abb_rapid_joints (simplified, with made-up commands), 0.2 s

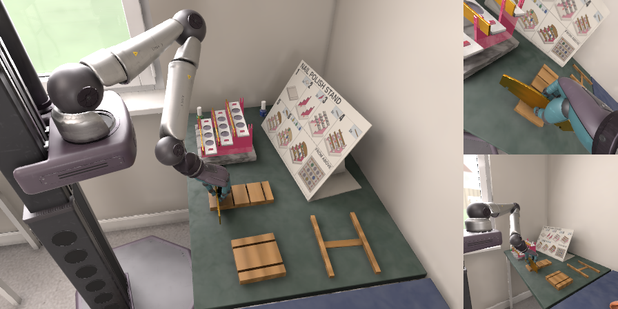R joints -26 84 -39 137 -16 -73 51, 345 -89 801, 1 0 -100, 99 -16 1, 0, tips 15 37 124, 21 53 126, 4 52 125, -13 51 121, -28 49 110. Torso joints 768. Base. Camera 156 -725 1544, 27 70 -67, 93 -38 -3
MoveAbsJ [-25.8,84.1,-39.0,136.8,-15.7,-72.8,50.7], v10, fine, tool0;
g_MoveTo 0.5;
Set_thumb [15.5,37.0,124.1];
Set_index [21.3,52.9,125.8];
Set_middle [3.6,52.0,125.4];
Set_ring [-12.5,50.6,121.4];
Set_little [-27.7,49.1,109.6];
Set_torso [768.1];
Set_base [0.0,0.0,0.0];

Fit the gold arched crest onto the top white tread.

MoveAbsJ [-26.7,79.5,-42.4,139.8,-19.9,-71.8,51.4], v100, fine, tool0;
g_MoveTo 0.0;
Set_thumb [16.1,43.3,122.3];
Set_index [20.9,49.6,124.3];
Set_middle [3.7,51.5,124.8];
Set_ring [-12.4,49.9,121.1];
Set_little [-27.6,49.0,109.5];
Set_base [0.1,0.0,0.0];
